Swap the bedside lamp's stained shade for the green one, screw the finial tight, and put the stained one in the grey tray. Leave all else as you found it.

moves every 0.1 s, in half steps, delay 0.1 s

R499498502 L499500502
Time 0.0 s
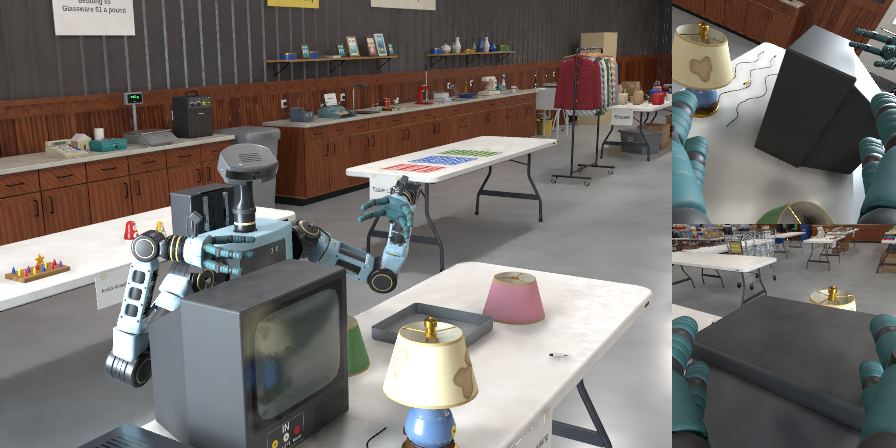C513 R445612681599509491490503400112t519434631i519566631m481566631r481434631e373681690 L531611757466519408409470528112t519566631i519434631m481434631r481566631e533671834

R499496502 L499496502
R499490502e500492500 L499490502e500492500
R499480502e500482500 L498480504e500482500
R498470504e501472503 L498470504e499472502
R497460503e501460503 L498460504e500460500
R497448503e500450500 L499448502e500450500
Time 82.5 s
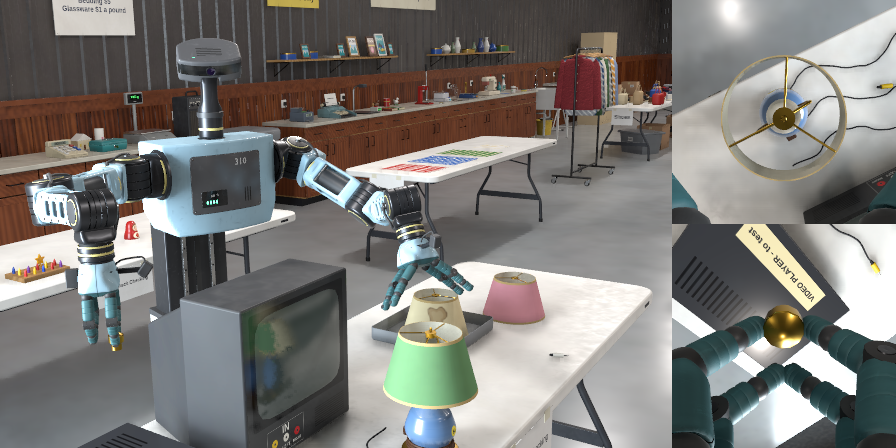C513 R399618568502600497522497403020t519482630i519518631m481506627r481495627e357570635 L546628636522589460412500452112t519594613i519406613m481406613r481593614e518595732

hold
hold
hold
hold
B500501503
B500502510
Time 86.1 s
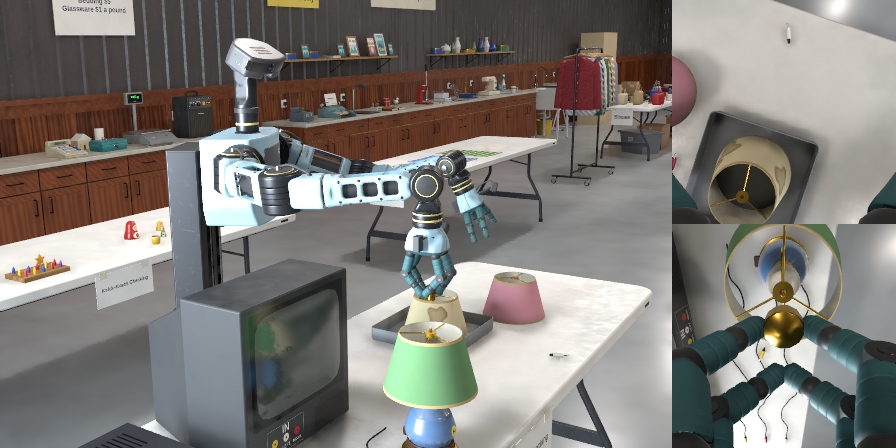C513 R544621631500600500585500448020t519482630i519518631m481506627r481495627e470570651 L603628783544589487471500404112t519594613i519406613m481406613r481593614e516594832

R497566503
R497558503
R497544503
R497526503
hold
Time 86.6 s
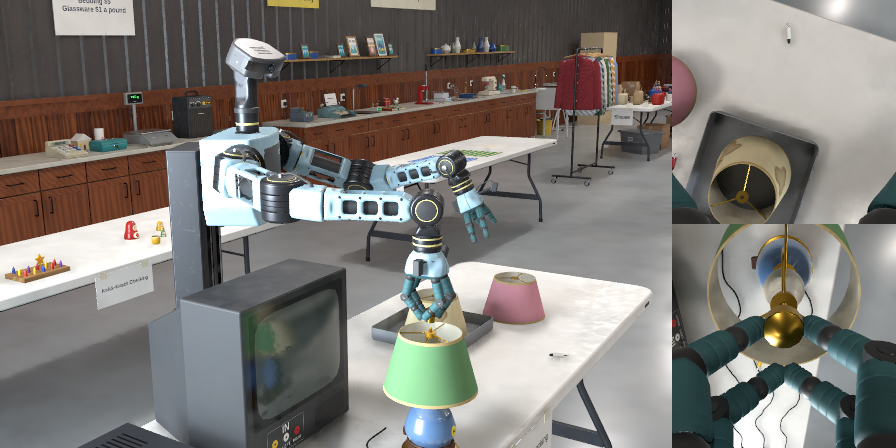C513 R544633631500600500586500448020t519482630i519518631m481506627r481495627e470574652 L603628783544589487471500404112t519594613i519406613m481406613r481593614e516594832

hold
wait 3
R497498503
R497502503
R497506503
R497510503
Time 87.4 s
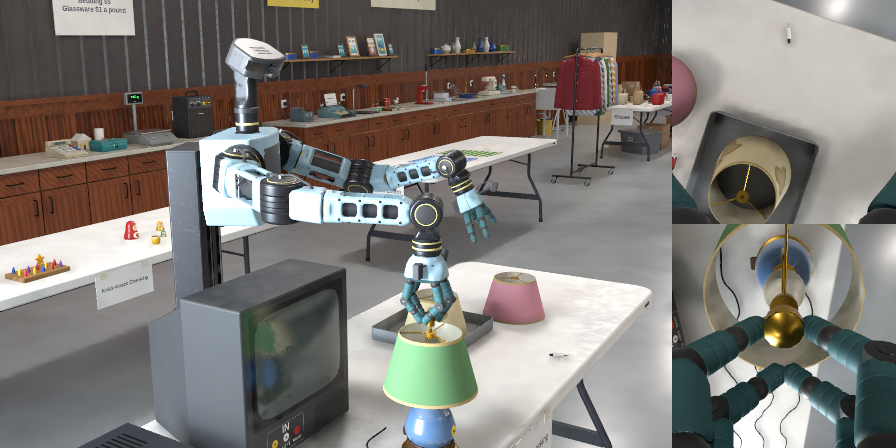C513 R544634631500600500586500448020t519482630i519518631m481506627r481495627e470575651 L603628783544589487471500404112t519594613i519406613m481406613r481593614e516594832

R498512504
R498512504
R498508504
hold
hold
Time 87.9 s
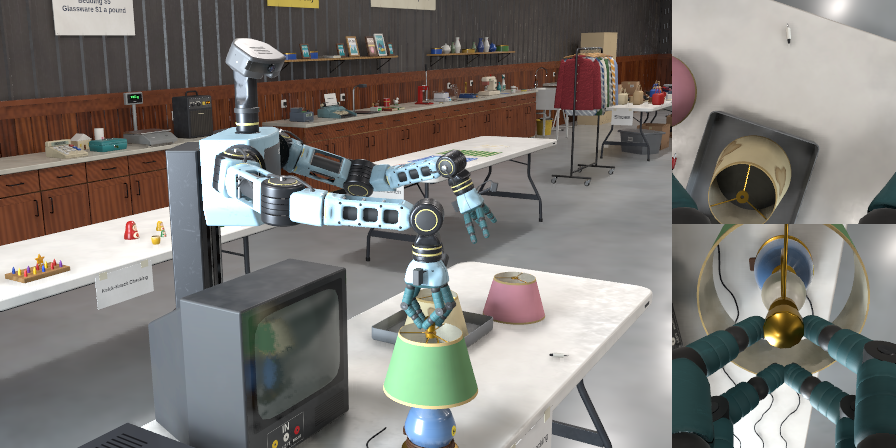C513 R544637631500600500586500448020t519482630i519518631m481506627r481495627e470576652 L603628783544589487471500404112t519594613i519406613m481406613r481593614e516594832

R490498509500546500500
R485498513500592500500
R483498519500628500500
R485498524500642500500
R489498526500646500500
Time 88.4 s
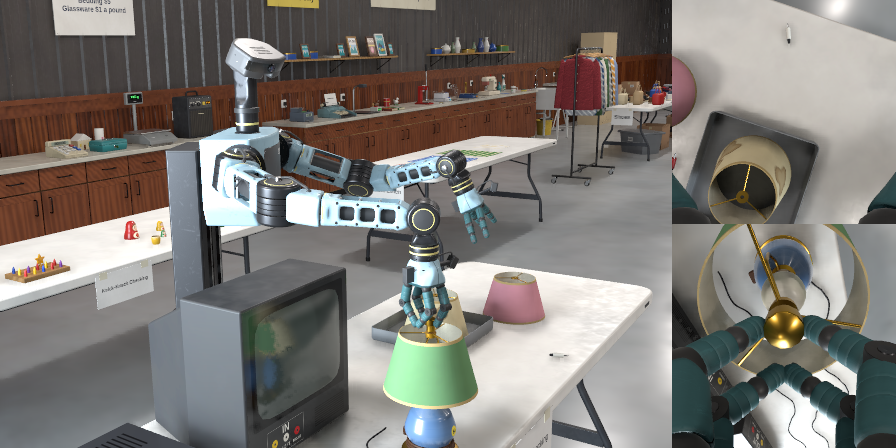C513 R543637632500600500560500420020t519482630i519518631m481506627r481495627e468576651 L603628783543589487471500404112t519594613i519406613m481406613r481593614e516594832

R492498527502646501500
R497498527500646500500
R501498527500648500500
R507498525500648500500
R512498523501648498500e520500509
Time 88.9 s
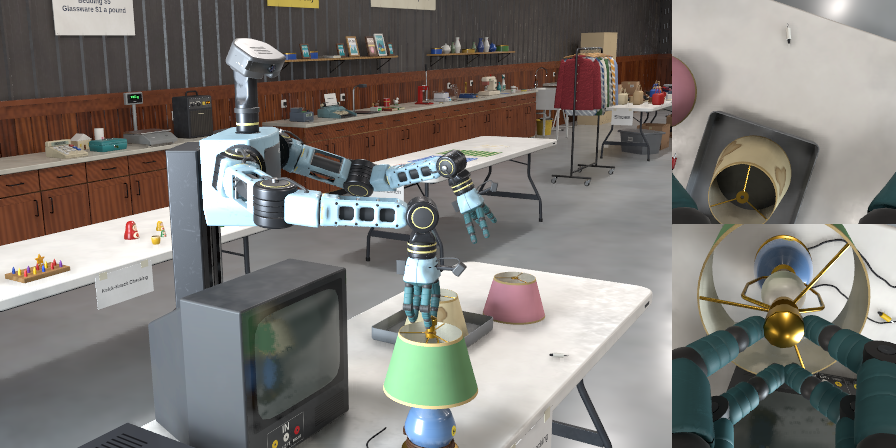C513 R543637637500600499453499411020t519482630i519518631m481506627r481495627e466576650 L603628783543589487471500404112t519594613i519406613m481406613r481593614e516594832

R513498519501648498500e524498510
R517498516501648498500
R519498511500648500500
R521498507500648500500
R519498502500648500500
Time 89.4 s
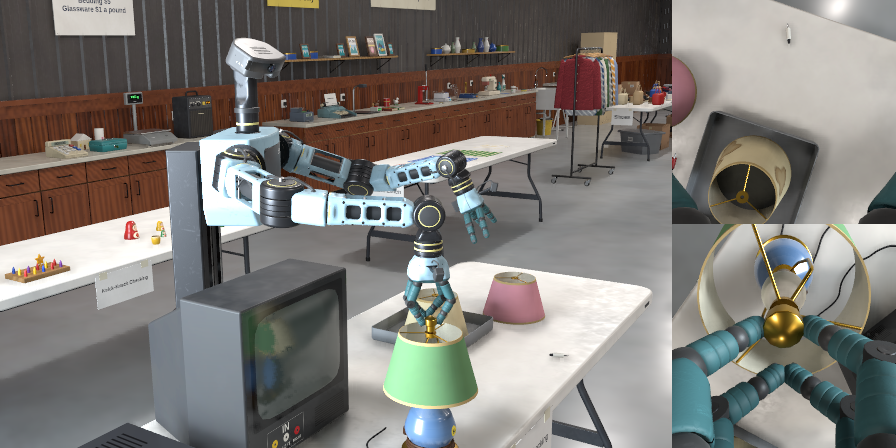C513 R546637640500600500401500484020t519482630i519518631m481506627r481495627e469576651 L603628783544589487471500404112t519594613i519406613m481406613r481593614e516594833

R519498497500648500500
R517498492500648500500
R514498489500648500500
R511498485500648500500
R507498484498648499500
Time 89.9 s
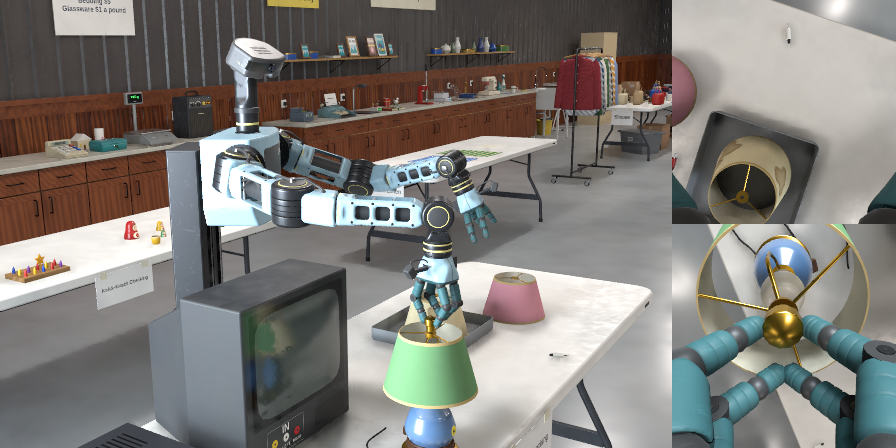C513 R551637638499600500444499583020t519481631i519518631m481506627r481495627e475577655 L603628783544589487471500404112t519594613i519406613m481406613r481593614e516594833

R502498481498648499500
R497498481498648499500
R493498482500648500500
R488498484500648500500
R482498486500648500500
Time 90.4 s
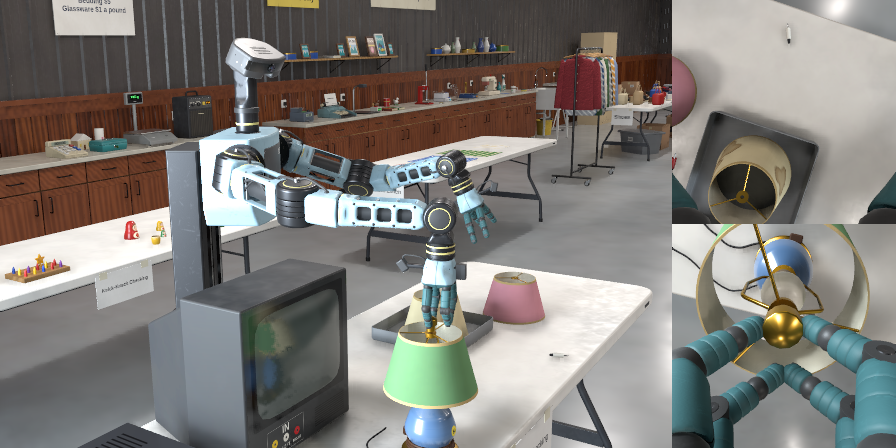C513 R551637633500600500543500590020t518481631i519518631m481506627r481495627e478578657 L603628783544589487471500404112t519594613i519406613m481406613r481593614e516594833

R481498489500640500500t500512496i500482493m500491496r500508496
R485498494500602500500t500504499i500494498m500497499r500503499
R490498498500558500500t500499500i500501500m500501500r500499500
Rt500497500i500503500m500503500r500497500
Rt500496500i500504500m500504500r500496500
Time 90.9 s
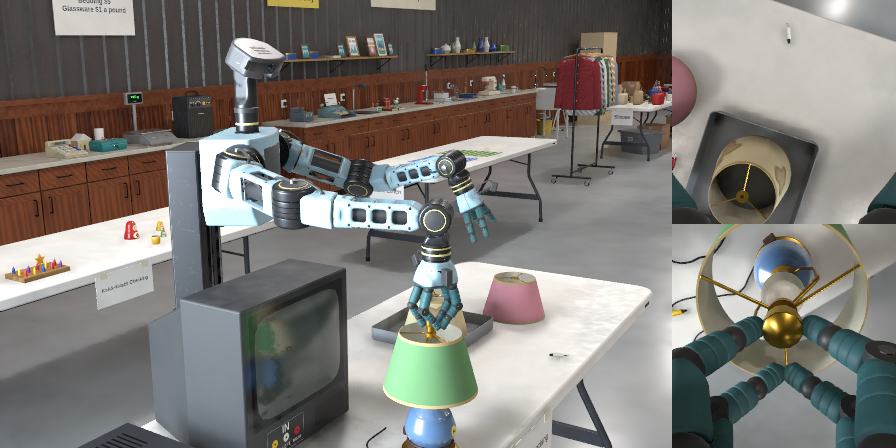C513 R549637631500600501592500539023t518480631i519519631m481507628r481494627e476578656 L603628783544589487471500404112t519594613i519406613m481406613r481593614e516594833

hold
R497498503
Rt500501500m500508502r500492502
Rm500510503r500490503
Rm500510503r500490503
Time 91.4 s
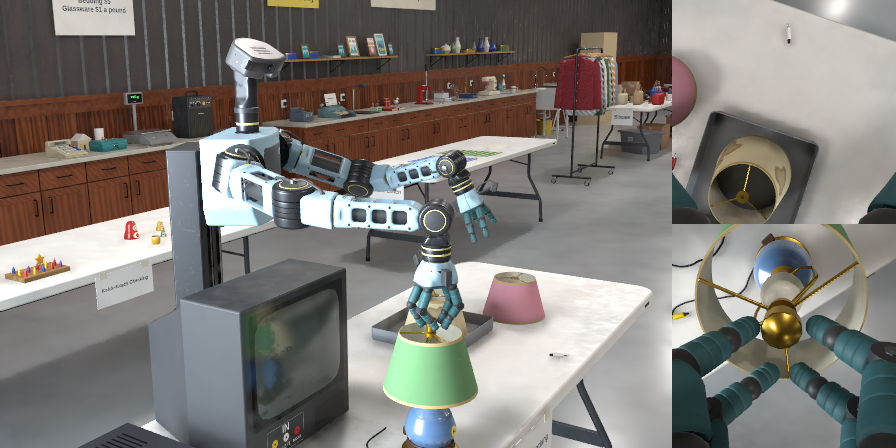C513 R549637631500600501593500536030t518477631i519523631m481513628r481487628e476578656 L603628783544589487471500404112t519594613i519406613m481406613r481593614e516594832

Rm500507502r500493502
hold
Rr500497501
Rm500502500
hold
R499498506498474499500t500498500i500502500m500503500r500497500
R504496511498426499500
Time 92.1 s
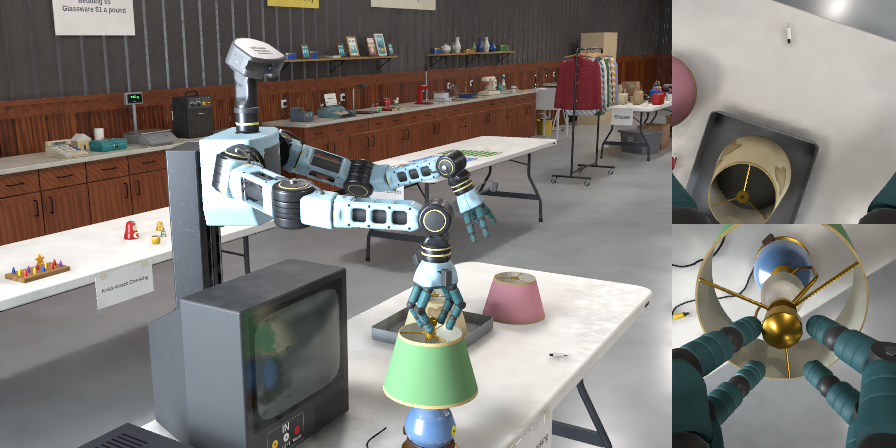C513 R549637631500600501593500536029t518478631i519523631m481522631r481478631e476578656 L603628783544589487471500404112t519594613i519406613m481406613r481593614e516594832

R511496516498382499500r500498500
R513496521500356500500
R509496524500346500500
R506496527500342500500e507490505
R501498529500340500500e502492501
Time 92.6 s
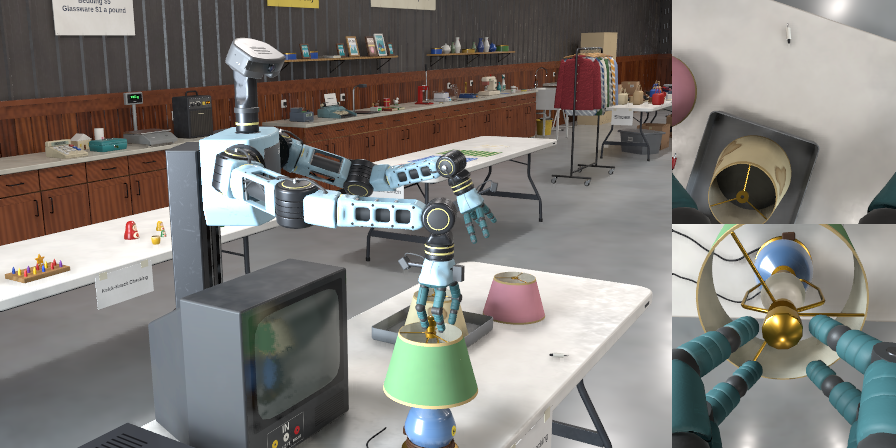C513 R551637633500600500554500584033t518476631i519524631m481525631r481476631e477578657 L603628783544589487471500404112t519594613i519406613m481406613r481593614e516594832

R494498528500340500500
R489498526500340500500
R483498523501340498500
R480498522500340500500
R476498516500342500500
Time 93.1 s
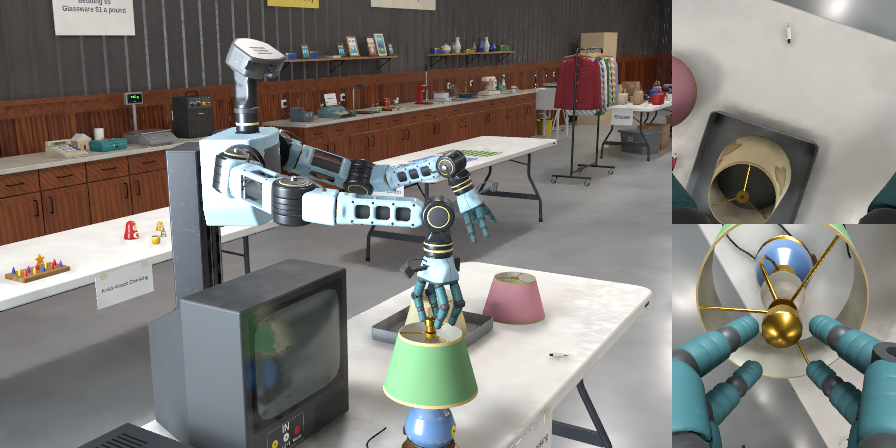C513 R550637638500600500439500579033t518476631i519525631m481525631r481476631e475577655 L603628783544589487471500404112t519594613i519406613m481406613r481593614e516594832

R473498512500342500500
R472498505500342500500
R473498501500340500500
R474498495500340500500
R476498490500340500500
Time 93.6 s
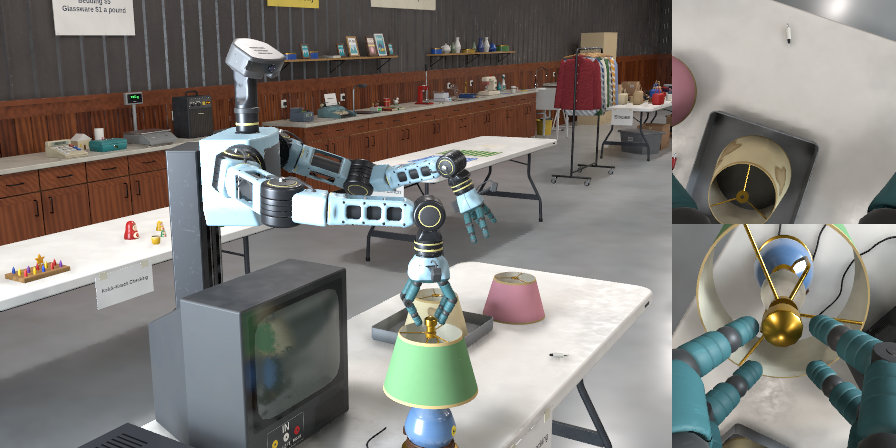C513 R546637640500600500402500480033t518476631i519525631m481525631r481476631e469577651 L603628783543589487471500404112t519594613i519406613m481406613r481593614e516594832

R480498487500340500500
R484496482500342500500
R489496480500342500500
R494498478500340500500
R499498478500340500500
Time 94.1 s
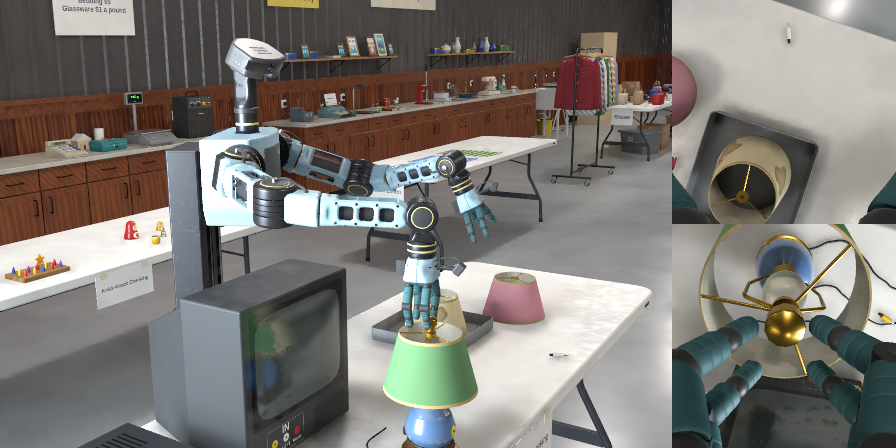C513 R542637637500600500475500403033t518476631i519525631m481525631r481476631e466576650 L603628783544589487471500404112t519594613i519406613m481406613r481593614e516594832

R505498478500340500500
R511498481498340499500
R510498487498368499500t500505500i500495500m500495500r500505500e523496512
R507498494498414499500e520492509
Ri500495500r500505500e515496506
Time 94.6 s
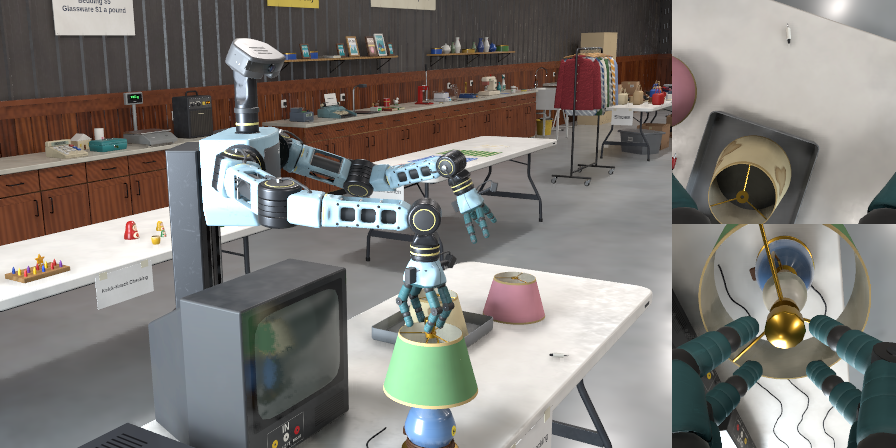C513 R544637632500600500574500433031t518477631i519524631m481524631r481476631e469577651 L603628783544589487471500404112t519594613i519406613m481406613r481593614e516594832

Rt500505500i500495500m500495500r500505500
Ri500499500m500496500r500505500
Rt500501500i500497499m500499500r500502500
R497498503t500506498i500488496m500492497r500509497
Rt500511495i500478491m500484493r500517492
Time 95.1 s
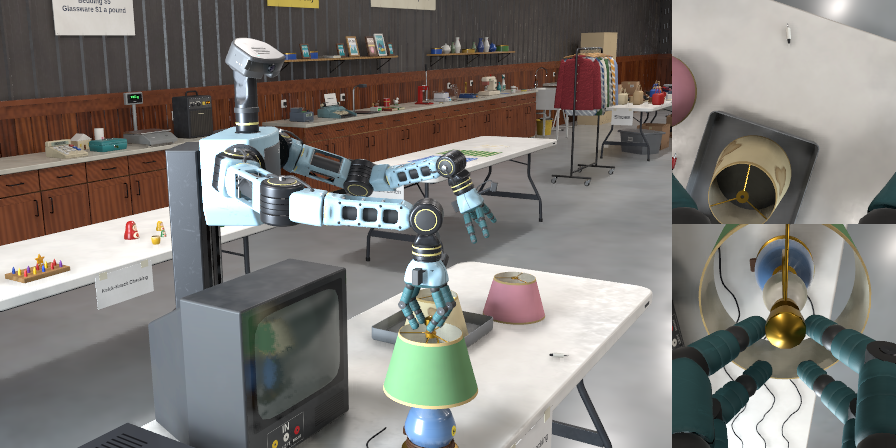C513 R544637631500600500585500447024t518481631i519521632m481518631r481483631e470576652 L603628783544589487471500404112t519594613i519406613m481406613r481593614e516594832

Rt500515493i500473488m500479490r500521489
Ri500475489r500516492
R497496503t500516494i500474489m500488495
Rm500489495
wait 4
R495496502
hold
hold
R490496509500550500500
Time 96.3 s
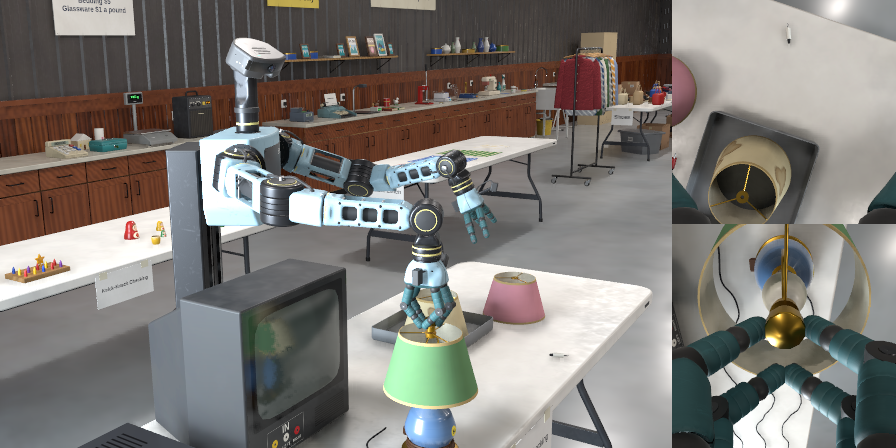C513 R544637631500600500585500447020t518483630i519519631m481506627r481495626e470576651 L603628783543589487471500404112t519594613i519406613m481406613r481593614e516594832

R485496515500600500500
R482496521500638500500
R485496524500652500500
R489496526500658500500
R494496528500660500500
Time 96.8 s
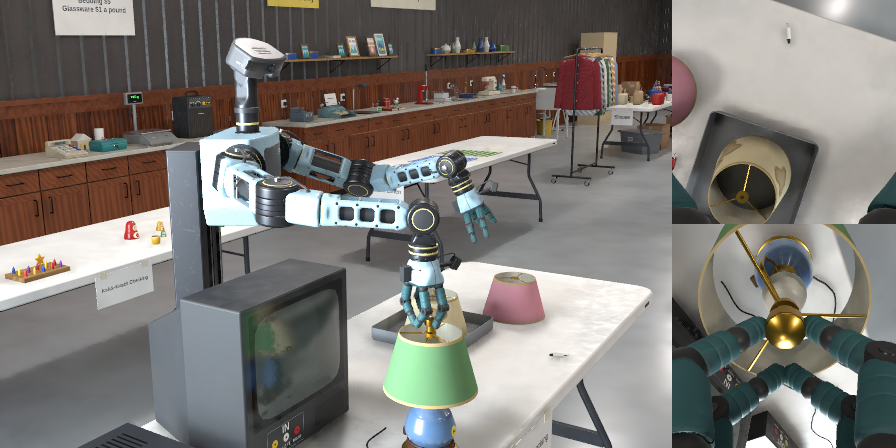C513 R543637634500600500538500407020t518483630i519519631m481506627r481495626e467576650 L603628783543589487471500404112t519594613i519406613m481406613r481593614e516594832

R499496528501660498500
R506496527501660498500
R509496524501660498500e516496507
R515496522500660500500
R517496516500660500500
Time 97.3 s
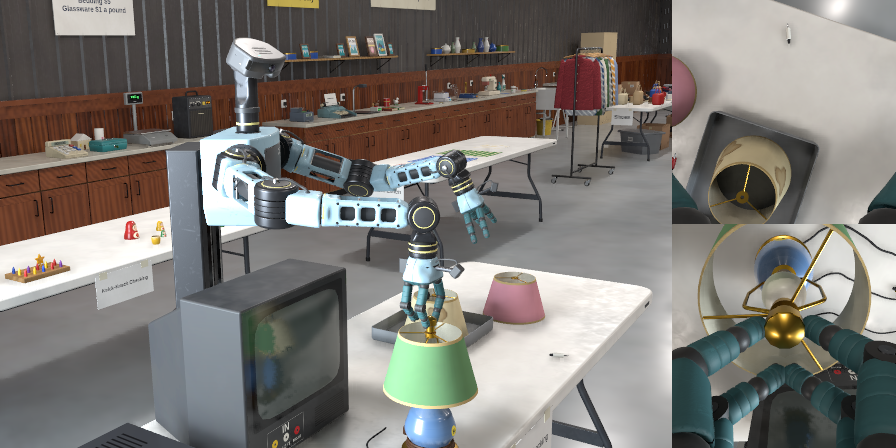C513 R543637638500600500433500426020t518482631i519519631m481506627r481495626e467577650 L603628783543589487471500404112t519594613i519406613m481406613r481593614e516594833

R521496511500660500500
R522496505500660500500
R522496501500660500500
R519496495500658500500
R517496490498660499500
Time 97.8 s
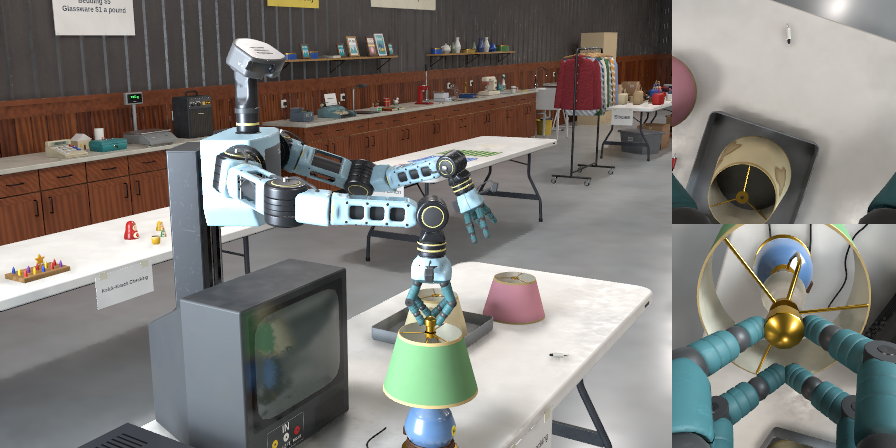C513 R548637639500600500404499527020t518482631i519518631m481506627r481495626e472577653 L603628783544589487471500404112t519594613i519406613m481406613r481593614e516594833

R513496486498660499500
R507496484498660499500
R502496481500660500500
R498496479500660500500
R493496482500660500500
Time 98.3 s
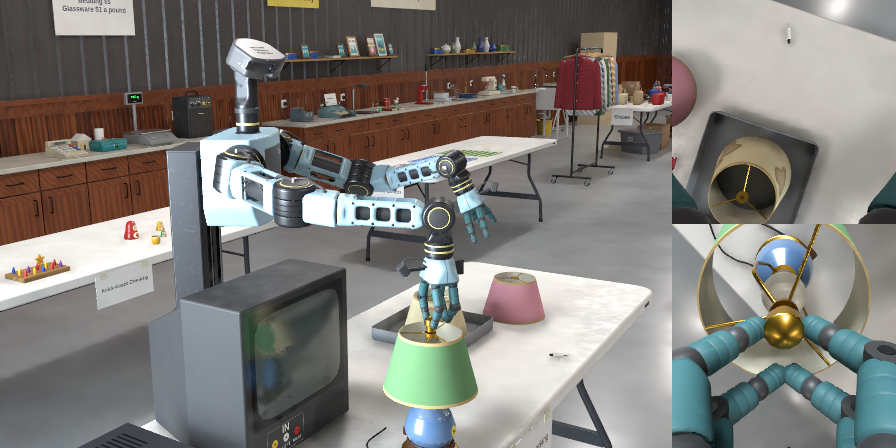C513 R551637636500600500482500598020t518482631i519518631m481506627r481495626e476577656 L603628783544589487471500404112t519594613i519406613m481406613r481593614e516595833

R487496481500660500500
R483496484500660500500
R480496487500652500500t500512495i500480492m500492496r500508496
R483496495500610500500t500504499i500493498m500497499r500503499
R487496499500562500500t500499500i500501500m500501500r500499500
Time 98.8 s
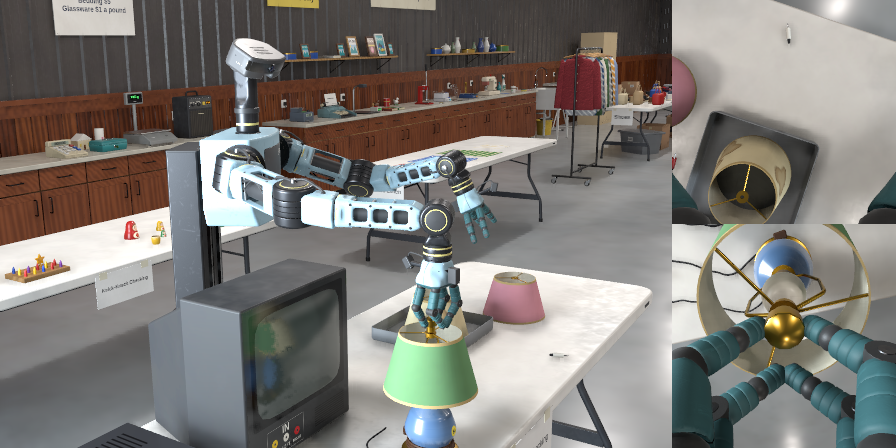C513 R550637632500600500574500568020t518482631i519519631m481506627r481495626e476578655 L603628783543589487471500404112t519594613i519406613m481406613r481593614e516595833

R493496501t500497500i500503500m500503500r500497500
Rt500496500i500504500m500504500r500496500
hold
Rt500499500i500501500m500506501r500494501
Rm500508502r500491502
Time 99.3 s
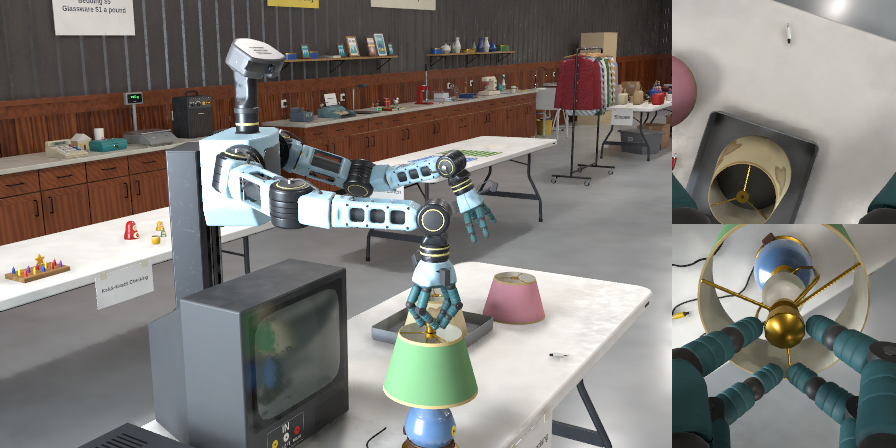C513 R548637631500600500593500536029t518478631i519523631m481510627r481491627e475578655 L603628783544589487471500404112t519594613i519406613m481406613r481593614e516594832

Rm500509503r500490503
Rt501500500m500508503r500491503
Rm500506502
Rr500496501
hold
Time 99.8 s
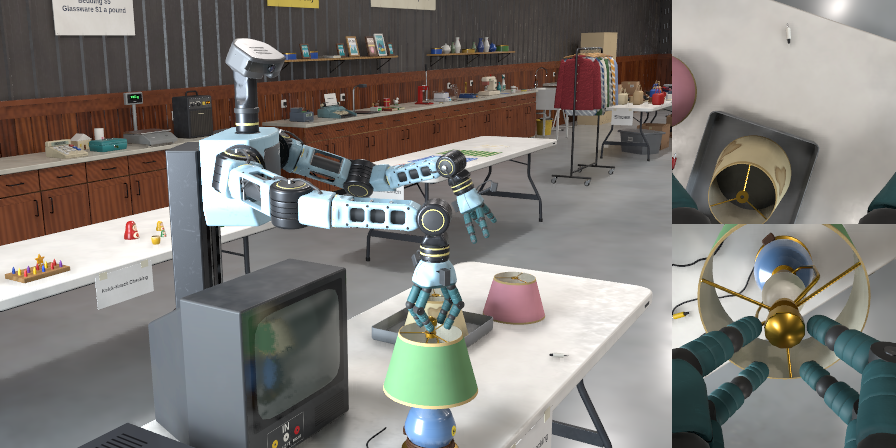C513 R548637631500600500593500536029t519478631i519523631m481520630r481480630e475578655 L603628783544589487471500404112t519594613i519406613m481406613r481593614e516594832

Rr500498501
hold
R502498505500474500500t500498500i500501499m500503500r500498500
R509498510500426500500r500498500
R512498516500382500500i500501500
R515498522498356499500i500501500
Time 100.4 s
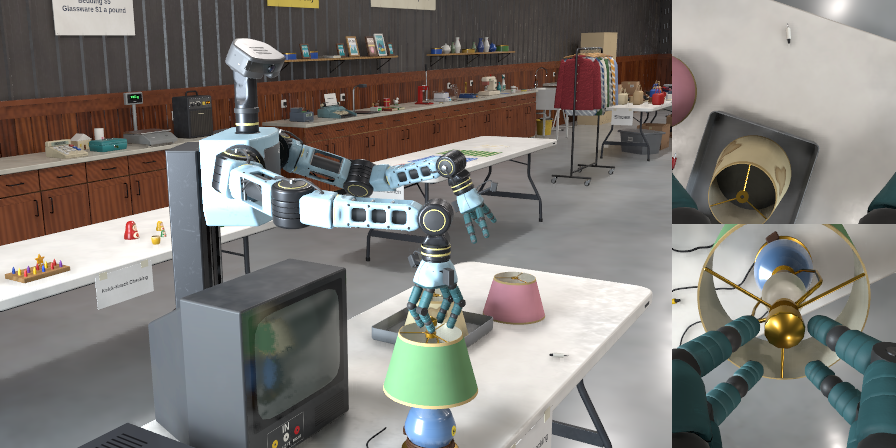C513 R549637631500600501583500555031t519476631i519524631m481524631r481476631e476578655 L603628783544589487471500404112t519594613i519406613m481406613r481593614e516594832

R511498525498346499500
R506498527498342499500
R499498528500340500500
R494498528500340500500
R489498526500340500500e490494493
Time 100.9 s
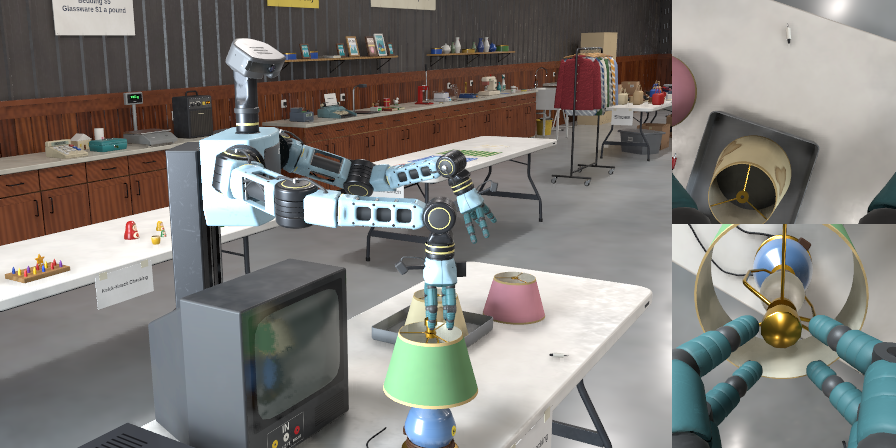C513 R551637635500600500502500600032t519476631i519524631m481525631r481476631e477578656 L603628783544589487471500404112t519594613i519406613m481406613r481593614e516594832

R485498524500340500500e484492491
R480496522500340500500
R475498517500342500500
R473498512500342500500
R472498505500342500500
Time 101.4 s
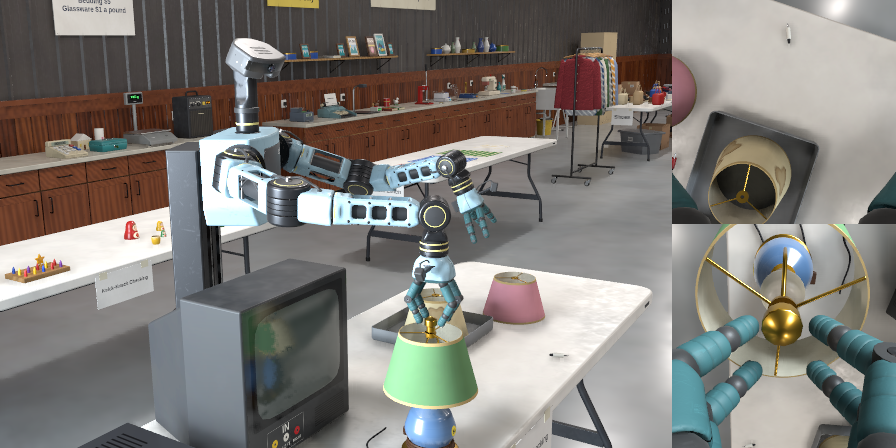C513 R549637640500600500411500545033t519476631i519524631m481525631r481476631e473577654 L603628783543589487471500404112t519594613i519406613m481406613r481593614e516594832

R474498500500340500500
R474498495500340500500
R476498490500340500500
R480498487500340500500
R484498482500342500500
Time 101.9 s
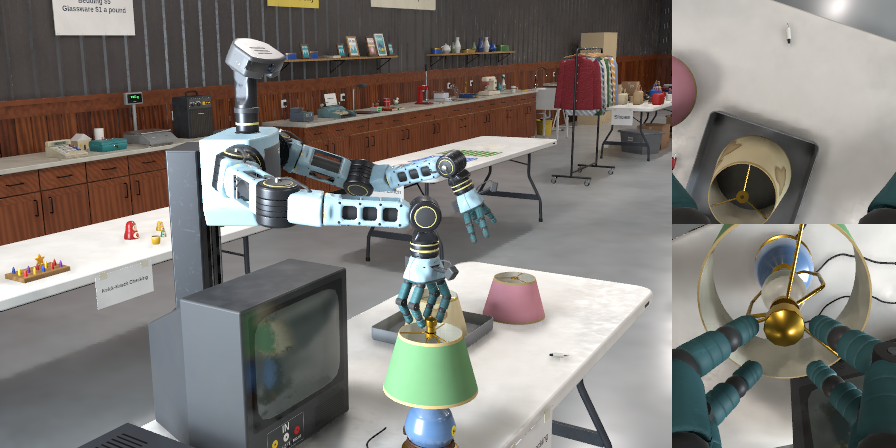C513 R544637639500600500428500431033t519476631i519524631m481525631r481476631e468576651 L603628783543589487471500404112t519594613i519406613m481406613r481593614e516594832

R489498480500342500500
R494498478500340500500
R499498478500340500500
R505498478500340500500
R511498481500340500500
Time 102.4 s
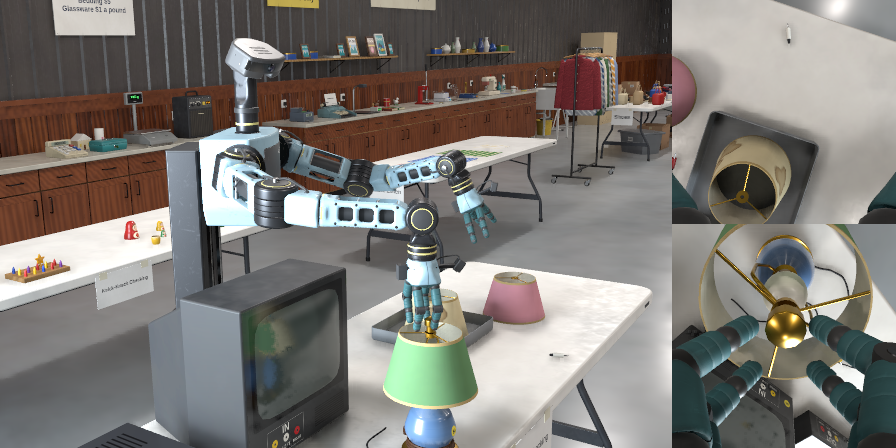C513 R542637634500600500530500405033t519476631i519524631m481525631r481476631e467577650 L603628783544589487471500404112t519594613i519406613m481406613r481593614e516594832

R511496485500368500500t500505500i500495500m500491500r500505500
R508496492498414499500
Rm500496500r500505500
Rt500504500i500495500m500496500r500505500
R497498503t499500500i500499500m500500501r500502500
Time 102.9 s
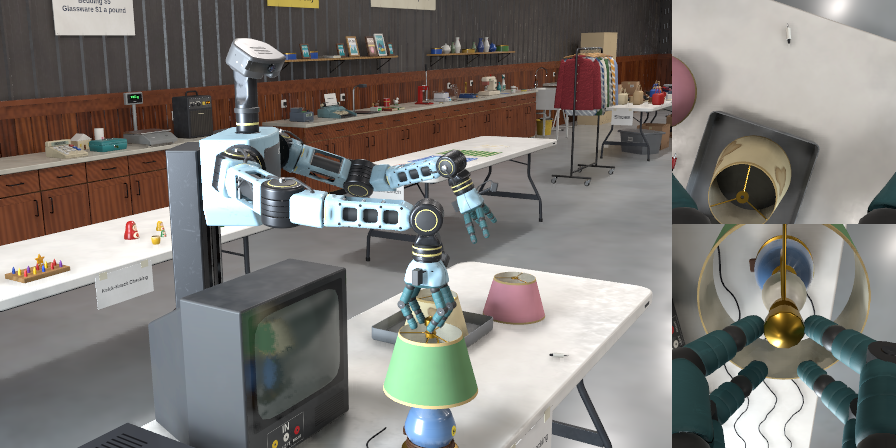C513 R544637631500600500585500447025t519480631i519521631m481518631r481480631e470577652 L603628783544589487471500404112t519594613i519406613m481406613r481593614e516594832

Rt500506498i500491497m500491497r500508497
Rt500511495i500482492m500483493r500516493
Rt500516494i500475489m500478489r500522490
Rm500484492r500516493
Rt500515495i500476490m500489495r500511495
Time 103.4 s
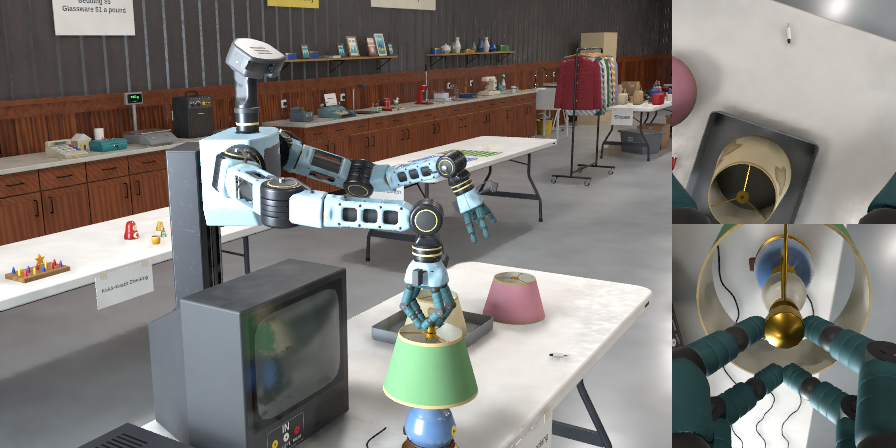C513 R544637631500600500585500447020t519482630i519519630m481505626r481494626e470577652 L603628783544589487471500404112t519594613i519406613m481406613r481593614e516594832

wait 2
R492498509500550500500e498494499
R486498516500600500500
R484498521500638500500
R485498524500652500500
R491498526501658498500
